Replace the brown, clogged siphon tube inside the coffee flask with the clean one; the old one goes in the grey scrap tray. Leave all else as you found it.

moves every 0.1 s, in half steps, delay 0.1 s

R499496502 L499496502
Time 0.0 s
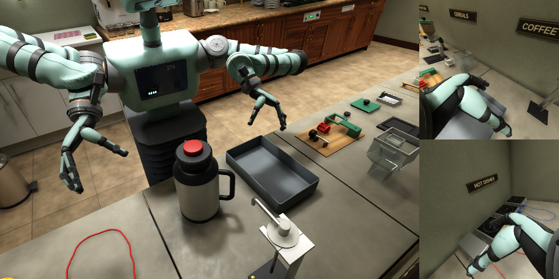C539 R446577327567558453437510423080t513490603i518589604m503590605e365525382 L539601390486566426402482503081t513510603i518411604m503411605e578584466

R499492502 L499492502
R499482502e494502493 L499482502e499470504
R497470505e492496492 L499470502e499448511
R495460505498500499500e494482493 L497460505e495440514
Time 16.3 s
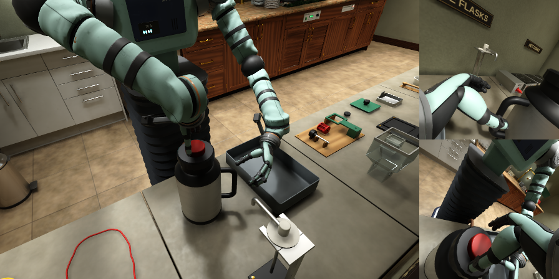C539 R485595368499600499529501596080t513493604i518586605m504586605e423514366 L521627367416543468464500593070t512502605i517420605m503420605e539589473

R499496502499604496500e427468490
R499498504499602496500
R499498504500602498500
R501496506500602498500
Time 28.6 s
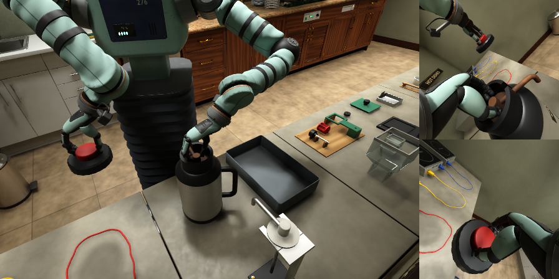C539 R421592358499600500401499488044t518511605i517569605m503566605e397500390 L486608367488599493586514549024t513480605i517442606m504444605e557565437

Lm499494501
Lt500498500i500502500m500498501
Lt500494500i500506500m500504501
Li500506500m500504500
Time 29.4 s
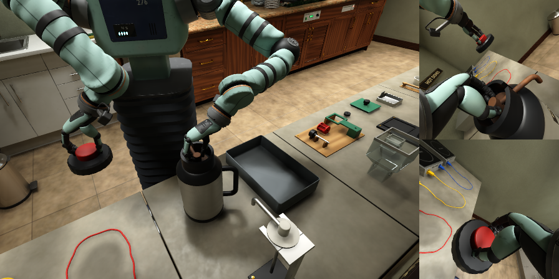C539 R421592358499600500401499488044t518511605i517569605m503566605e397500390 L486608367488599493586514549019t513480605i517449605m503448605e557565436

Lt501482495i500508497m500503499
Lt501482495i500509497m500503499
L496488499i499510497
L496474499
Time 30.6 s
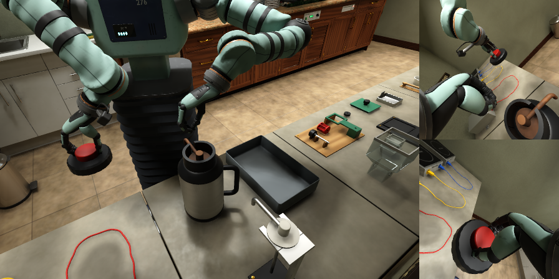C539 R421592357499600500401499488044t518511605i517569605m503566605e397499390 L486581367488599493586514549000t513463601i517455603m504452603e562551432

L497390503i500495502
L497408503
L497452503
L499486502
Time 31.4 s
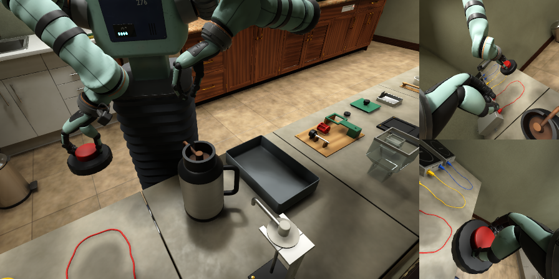C539 R421592358499600500401499488044t518511605i517569605m503566605e397499390 L486561367488599493586514549010t512472604i517449605m504449605e563537429

L500544506
L502566508500498500500
L504578507i500499500
L504584507
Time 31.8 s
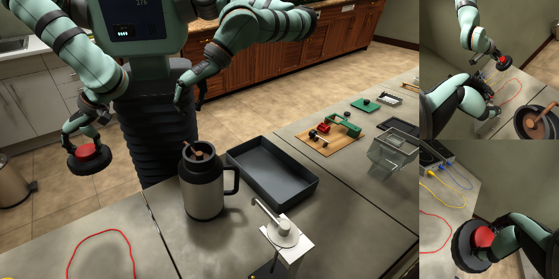C539 R421592358499600500401499488044t521511604i517569605m503566605e397499390 L487575368488599493585514550024t512479604i517442605m504442605e563545432

L502584508
L502578508
Rt499545483 L502562508500498500500
L500542506
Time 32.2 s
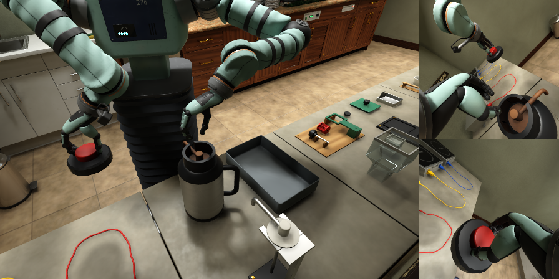C539 R421592358499600500401499488044t521511604i517569605m503566605e397499390 L488592369487599493585514551025t512479604i517442605m504442605e562554436

L499522504
L499506502
hold
hold
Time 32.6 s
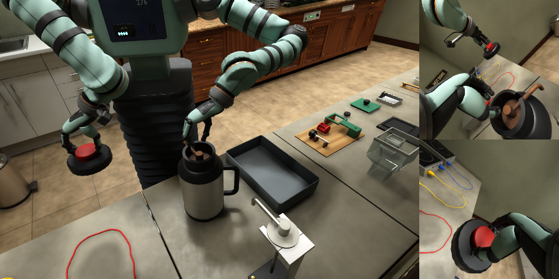C539 R421592358499600500401499488044t520511605i517569605m503566605e397499390 L488596369488599493585514551025t512479604i517442605m504442605e562556437

L497512503
L497528503498500499500
Rt498544483 L499532502
L499528502
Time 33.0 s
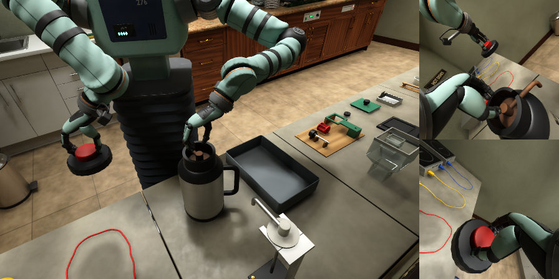C539 R421592358499600500401499488044t520511605i517569605m503566605e397499390 L488600369488599492585514551025t512479604i517442605m504442605e561558437

L499524502
L497522503
L497520503
L499516502
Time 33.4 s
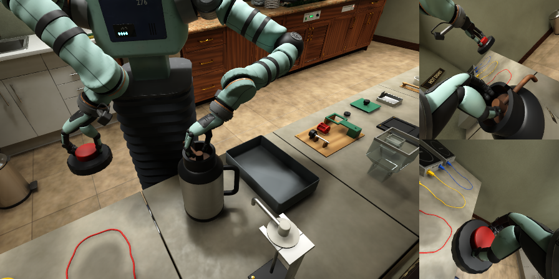C539 R421592358499600500401499488044t519511605i517569605m503566605e397499390 L488606369488599492585514551025t512479604i517442605m504442605e560561438

L499508502
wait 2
Lm500499500
Lt500497500i500503500m500502500
Lt500495500i500505500m500505500
Li500506500
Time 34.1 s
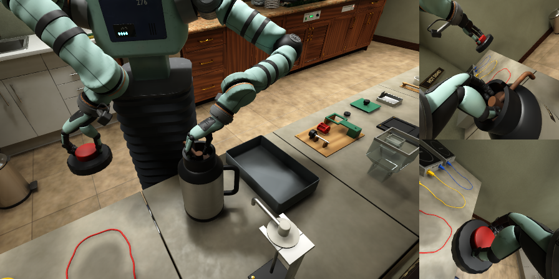C539 R421592358499600500401499488044t518511605i517569605m503566605e397500390 L488608369488599492585514551024t512479604i517442605m504443605e560563439

Lt501500500i500505500m500505500
Lt501496499i500502499m500500499
Lt501490497i500505498m500501499
Lt501483495i500508497m500502499
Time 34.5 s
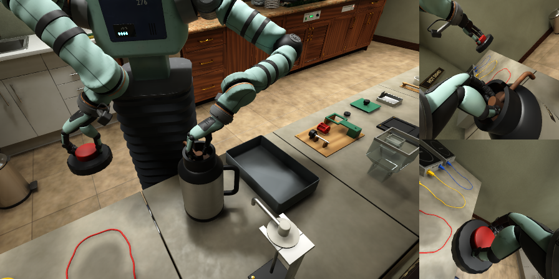C539 R421592358499600500401499488044t518511605i517569605m503566605e397500390 L488608369488599492585514551018t513477605i518447605m504447605e560563439

Li500509497m500503499
Lt501487497m500504499
L496488501t501491498i499507498m500503499
L496478501
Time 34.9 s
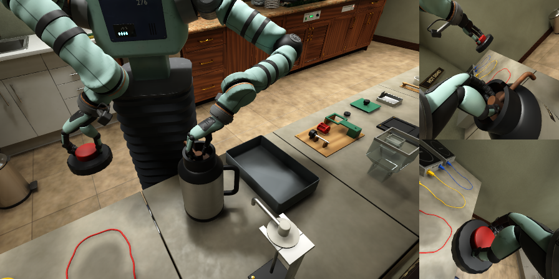C539 R421592358499600500401499488044t518511605i517569605m503566605e397500390 L488608369488599492585514551015t512475604i518447605m504447605e560562439

L497472503t501490497
L499470502
L499470502t502489497m500503499
L499474502t502487496i500508497
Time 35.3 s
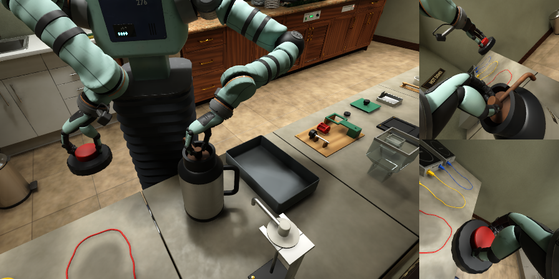C539 R421592358499600500401499488044t518511605i517569605m503566605e397499390 L488603369488599492585514551016t512475604i518447605m504447605e561559438

L499482502t502486496i500509497m500504499
Lt502485495i500510497m500505498
Lt502484495i499510497
Lm500505498
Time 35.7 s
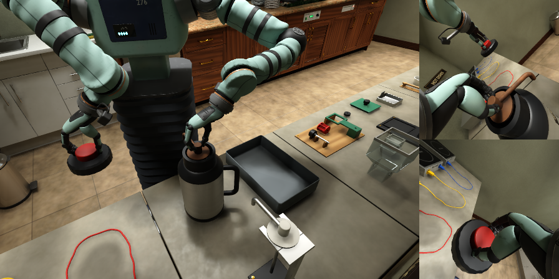C539 R421592358499600500401499488044t518511605i517569605m503566605e397499390 L488600369488599492585514551015t512475604i518447605m503447605e561558438

L497494503
L497474503
L496450501
L496424501e507466488
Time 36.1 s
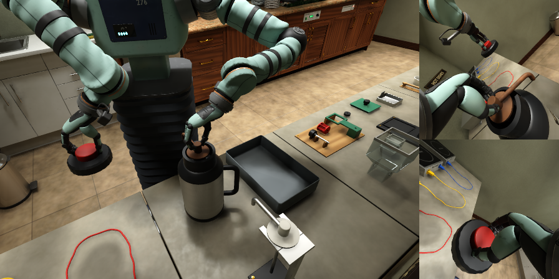C539 R421592358499600500401499488044t518511605i517569605m503566605e397499390 L488598369488599492585514551015t512475604i518447605m503447605e562557437

L499402502502498500500e511454487
L497390503e510442481
L497390503500500500500
L496388501
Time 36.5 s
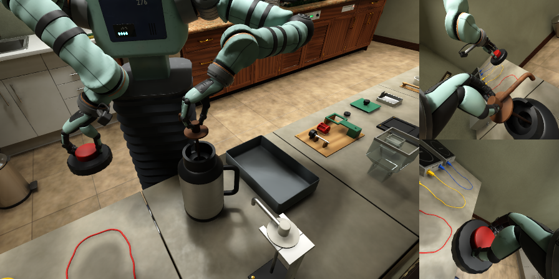C539 R421592358499600500401499488044t518511605i517569605m503566605e397500390 L488579369489599493585514552015t512475604i518447605m503447605e564547434

L496388501
Rt498544483 L499388502500502500500
L502394508500504498500
L513430519498514490500
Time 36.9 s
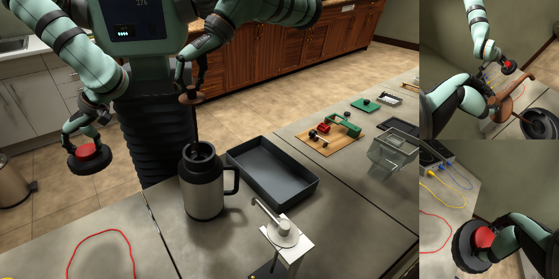C539 R421592358499600500401499488044t517511605i517569605m503566605e397499390 L488552369489599492585513551015t512475604i518447605m503447605e565530431

L524470529497524482500
L528504536496528478500
Rt503544482i500471493m501483494 L530526538494530477500
L530536538496530476500
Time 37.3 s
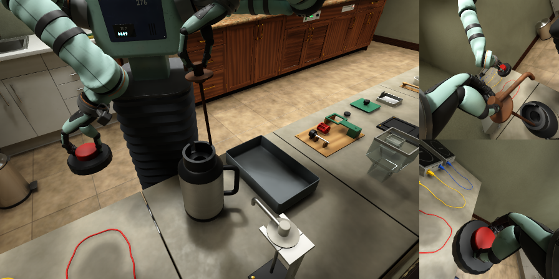C539 R421592358499600500401499488044t515511605i517569605m503567605e397500390 L494548375501600490594503535015t512475604i518447605m503447605e566526434

L532536535496530476500
L530536536496530478500
L530538536496530476500
L528540538496530476500
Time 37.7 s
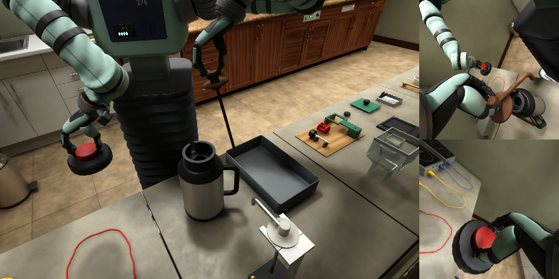C539 R421592358499600500401499488044t516511605i518569605m503567605e397500390 L501556381513598486598489515015t512475604i518447605m503447605e568526439

L530544538494530477500
L530546538494530477500
Rt504544483 L531548540496530476500t501485495i499511496
L530552538496528478500
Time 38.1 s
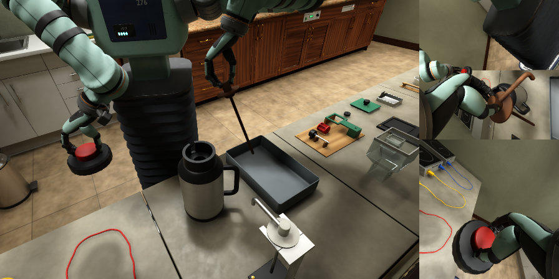C539 R421592358499600500401499488044t516511605i518569605m503567605e397500390 L509566389526594477596472493015t512475604i518447605m503447605e571526445

L532556537496528478500
L532558537496530476500
L530558538494530477500
L531562540494530477500
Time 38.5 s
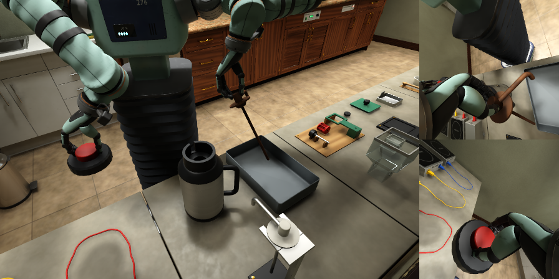C539 R421592358499600500401499488044t518511605i518569605m503566605e397500390 L517579396535588467586456474015t512475604i517447605m503447605e572527452

Re502502500 L533564539496530476500e506520530
L532568537496528476500
L531572540494528477500
L533574539494530477500
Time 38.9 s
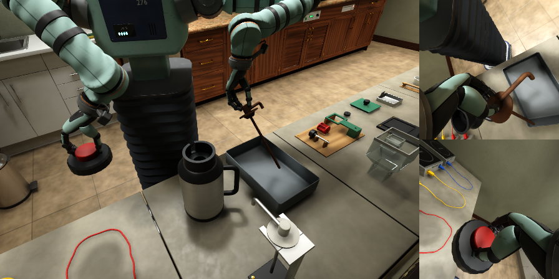C539 R421592358499600500401499488044t518511605i518569605m503566605e397500390 L525596405541578453567439457015t512475604i517447605m503447605e574532461

L533574539496530476500
L530572538496528478500
L527568534495526481500
L523554527496520485500
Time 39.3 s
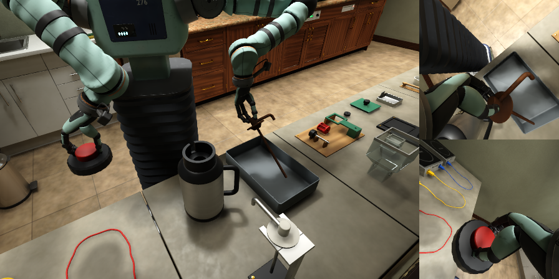C539 R421592358499600500401499488044t518511605i518569605m503566605e397500390 L533612412541570441545429446015t512475604i517447605m503447605e574539468

L515536519497514488500
L507516511
hold
L496496501500500498500
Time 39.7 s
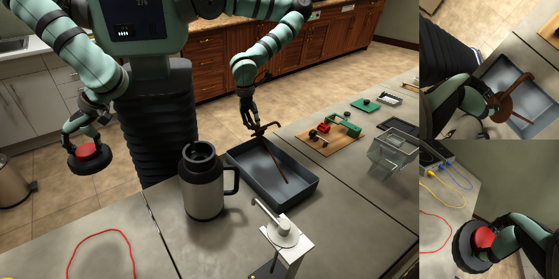C539 R421592358499600500401499488044t518511605i518569605m503566605e397500390 L536619415540566436535425444015t512475604i517447605m503447605e573541470

L496496501
Rt503544482
L499500502
L500520502495500495500
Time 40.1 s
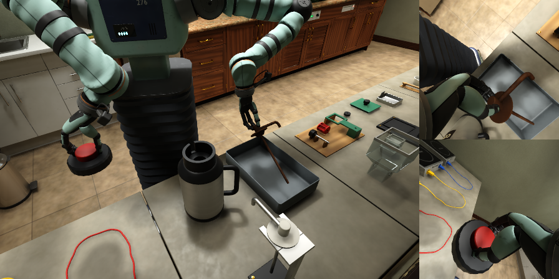C539 R421592358499600500401499488044t519511605i518569605m503566604e397500390 L536619415541566436535424444015t512475604i517447605m503447605e573542470

L500542500491500490500
L498560500488502486500
L499568502486502485500e473580525
L497564503486502487500e472572528
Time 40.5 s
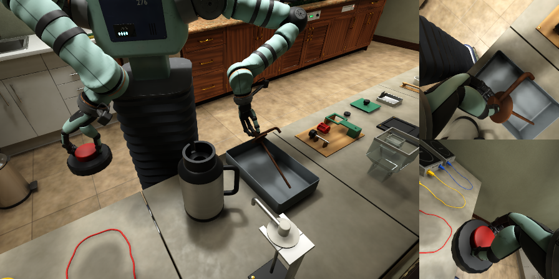C539 R421592358499600500401499488044t520511604i517569605m503566604e397500390 L536630414545558432528419449015t512475604i517447605m503447605e569556474

L495556505487502489500
L494546508489502490500
L494538508490500492500t500485495m501505498
L495532505490500494500
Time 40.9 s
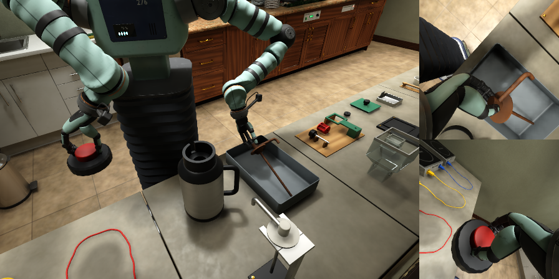C539 R421592358499600500401499488044t520511604i517569605m503566604e397500390 L536642415548548427521412457015t512475604i517447605m503447605e564567478

Rt499544483i499470492m501484495 L495526505493500496500
L495514505495500497500
hold
hold
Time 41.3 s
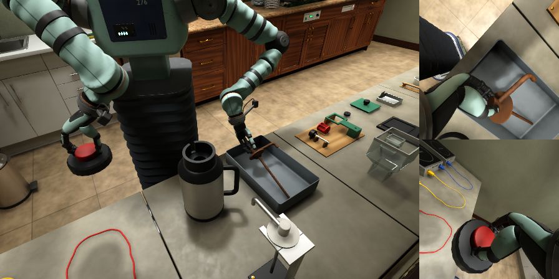C539 R421592358499600500401499488044t520511604i515569605m502566604e397500390 L536647415550543424519410461015t511475604i517448605m504447605e562570479

L499496502
Lt501488497i500508498m500504499
L500498500t500496499i500503499m500501499
L501498498t500501500i500499500m500499500
L501498498t500501500m500499500
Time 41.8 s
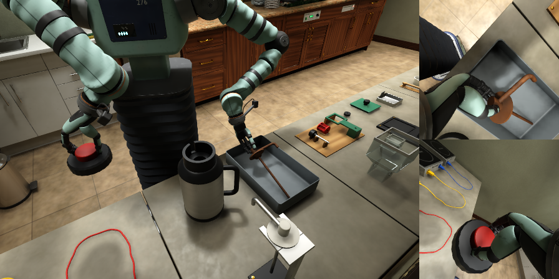C539 R421592358499600500401499488044t520511604i515569605m502566604e397500390 L536647415549543424519410461016t511475604i517447605m504447605e562570479

L501500498t500501500i500498500m500498500
Rt498544483i501471493 L501500498t500502500i500498500m500498500
L500498498t500506500i500494500m500494500
L498496500t501511500i500487500m500489500
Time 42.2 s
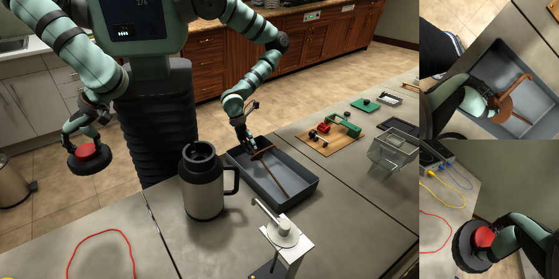C539 R421592358499600500401499488044t520511604i515569605m502566604e397500390 L537648414549543424519410461020t511477604i517445605m504445605e562570479

L496494507t501515500i500482499m500484500
L489490515t502515500i500480499m500485500
L487484520i500484498
L487472520i500495500m500495500
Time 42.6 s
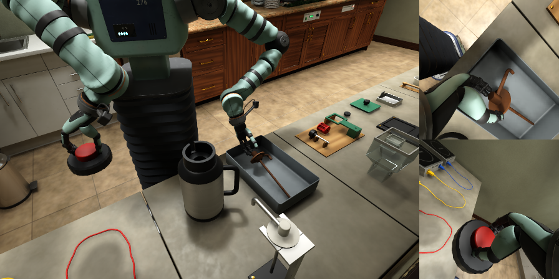C539 R421592358499600500401499488044t519511604i515569605m502566604e397500390 L535647416549543424519410461055t512493605i517424605m504428605e562570480

L487456516i500502501
L492434508i500505501
Rt498544483 L497418497499496502500
L499424471499488511500
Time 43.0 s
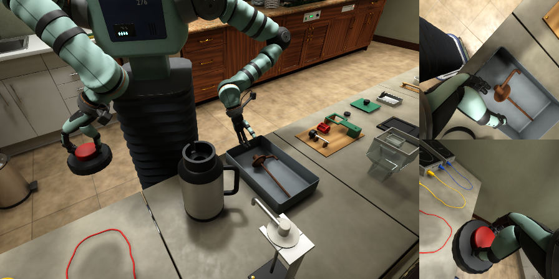C539 R421592358499600500401499488044t519511604i515569605m502566604e397500390 L534638418549543424519410461061t513497604i517422605m504425605e564566482

L496440445497478519500
L495452433494474524500
L497458431494472526500
L497460433496472526500
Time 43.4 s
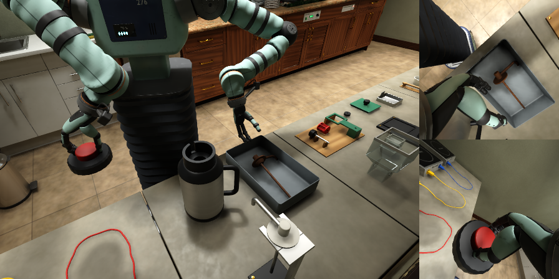C539 R421592358499600500401499488044t516511605i515569605m502567605e397500390 L533625409554548431536413467060t513497604i517424605m504425605e567562475

L497460433494474526500
L495460433494474526500
L495460433494472526500
L497460433494472526500e493506458
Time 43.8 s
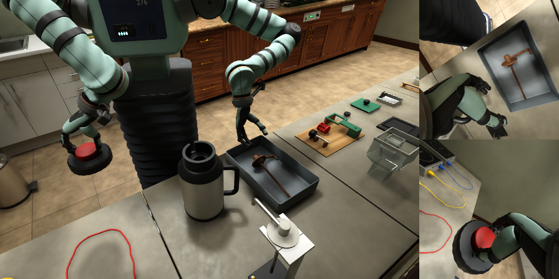C539 R421592358499600500401499488044t516511605i515569605m502567605e397500390 L533616392557559442561423481060t513497604i517424605m504425605e567561463

L499462432494472526500e491506459
L497462433494474526500e489506457
L497464433494474526500e489506457
L497466433494472526500e487508456
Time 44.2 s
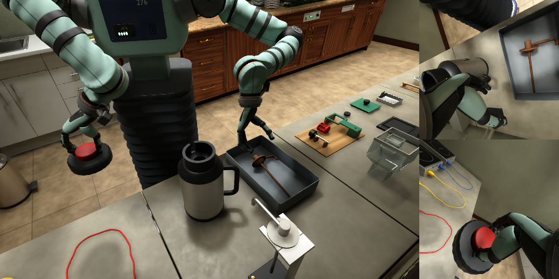C539 R421592358499600500401499488044t516511605i515569605m502567605e397500390 L533609377555568452577437498060t513497604i517424605m504425605e565562454

L498468435496472526500e485508456
L498470435496474524500e482508455
L497472433494474524500
L498474435494472526500
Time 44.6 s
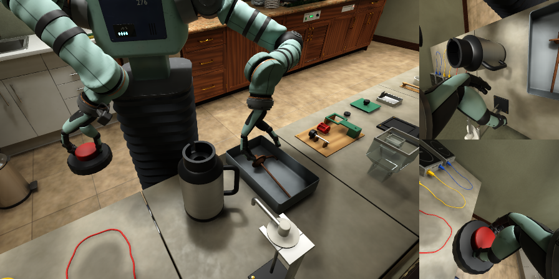C539 R421592358499600500401499488044t516511605i515569605m502567605e397500390 L533603362550577461587453517060t513497604i517424605m504425605e561564444

L500474434494472526500
L500476434494474524500
L498478435494474524500
L498480435494472524500
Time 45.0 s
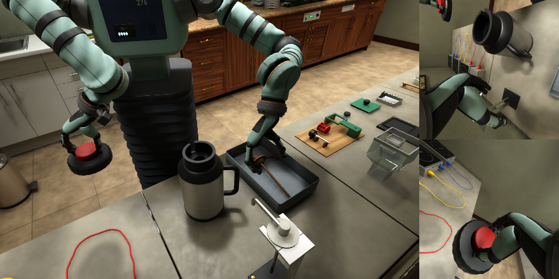C539 R421592358499600500401499488044t516511605i515569605m502567605e397500390 L533599346541585468588472537060t513497604i517424605m504425605e556564434

L500480434494472524500
L500482436492472525500
L498482436492472527500
L500482434494472526500
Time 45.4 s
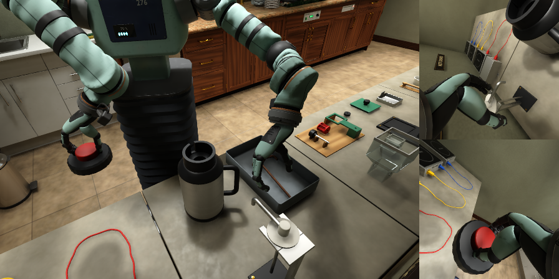C539 R421592357499600500401499488044t516511605i515569605m502567605e397499390 L532596332529591472582491556060t513497604i517424605m504425605e550564425

L500482434494472524500
L499484438493474522500
L498488443495476522500
Rt502544483 L499500457496480516500
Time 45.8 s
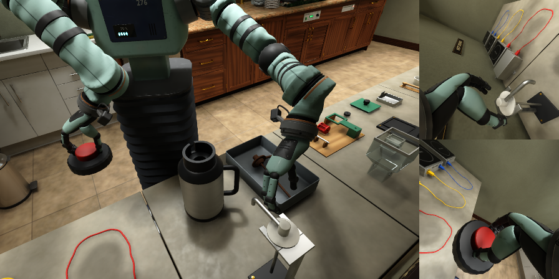C539 R421592357499600500401499488044t516511605i515569605m502567605e397499390 L532593319518595474571506570060t513497604i517424605m504425605e544562417

L500508475496488509500
L499508490497494503500
hold
hold
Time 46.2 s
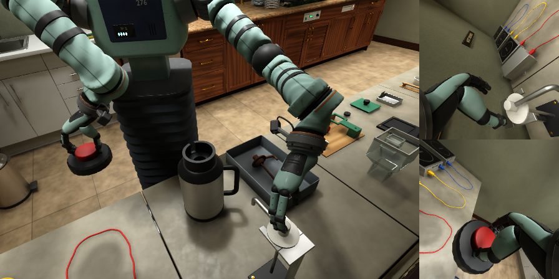C539 R421592357499600500401499488044t517511605i515569605m502567605e397499390 L532595311512596474562513577060t513497604i517424605m504425605e539561412

hold
L497510505t500497500i500504500m500503500
L497526503t500495500i500506500m500505500
L497532503t500495500i500506500
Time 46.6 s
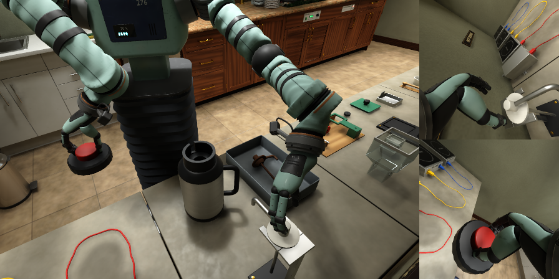C539 R421592358499600500401499488044t517511605i515569605m502567605e397499390 L532597312512596473562513577057t513496604i517426605m504426605e538562412

L497530505t500495500i500506500m500505500
L499526504t500495500i500505500m500505500
L497520503t500495500m500505500
L497510503t500497500m500501500
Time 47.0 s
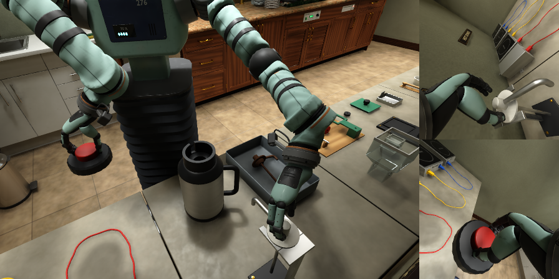C539 R421592358499600500401499488044t517511605i515569605m502567605e397499390 L532604312512596474562513577045t513490604i517433605m504432605e537564412

Lt500492500i500505500m500502500
Lt500499500i500501500m500501500
Lt500493500i500505500m500503500
Lt500502500i501498500m500501500
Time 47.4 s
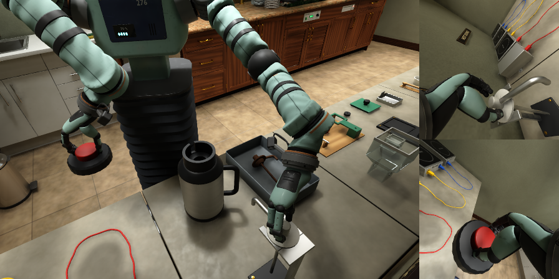C539 R421592358499600500401499488044t517511605i515569605m502567605e397499390 L532605312512596473562513577035t513484605i517437605m504435605e536564412

hold
Lm500499500
L497494503i500499500
hold
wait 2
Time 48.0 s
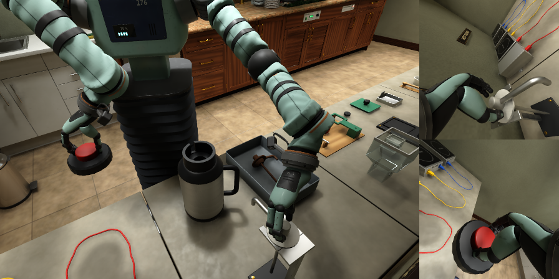C539 R421592358499600500401499488044t517511605i515569605m502567605e397499390 L532605312512596473562513577039t513487604i518435605m504434605e536564412

Lt500494500i500505500m500505500
Lt500489500i500511500m500511500
Lt500488500i500512500m500512500
hold
Lt500496499i500503500m500501500
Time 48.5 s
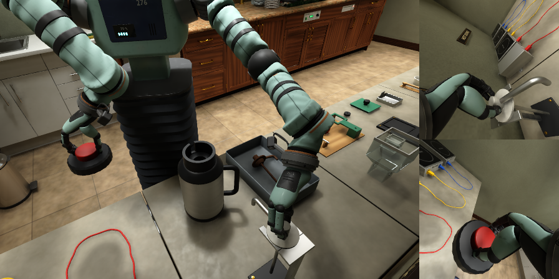C539 R421592358499600500401499488044t517511605i515569605m502567605e397499390 L532605312512596473562513577019t513477605i518445605m504445605e536564412

Lt501491497i500505498m500501499
Lt501485495i499508497m500503498
Li499509497m500505498
L499488502t501486496i499510497m500505498
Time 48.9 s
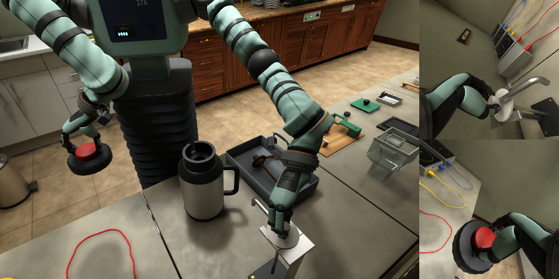C539 R421592358499600500401499488044t517511605i515569605m502567605e397499390 L532605312512596473562513577016t513474604i518446605m504445605e536564412

L499476502
L494466508
L490458517
L484450527
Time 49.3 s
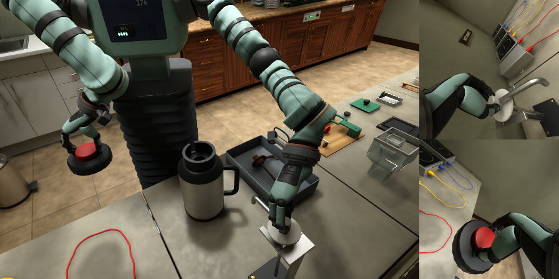C539 R421592357499600500401499488044t517511605i515569605m502567605e397499390 L532600312512596473562513577015t513474604i518446605m503446604e538563413

L477442539
L469436547500502502500
L465428550e524496523
L462420551
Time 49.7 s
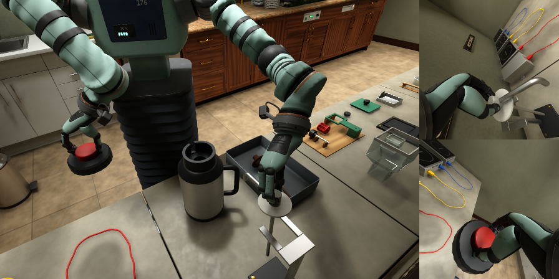C539 R421592358499600500401499488044t517511605i515569605m502567605e397499390 L527588320512596473563514577015t513474604i518446605m503446604e545564419

L458414552
L458414552
L458412552
L456412553
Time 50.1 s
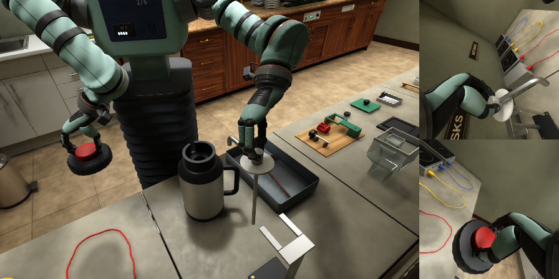C539 R421592358499600500401499488044t517511605i515569605m502567605e397499390 L518570331512596473563514577015t513474604i518446605m503446604e551560423

L453416558
L450426562
L445432568
L440442573e512466497
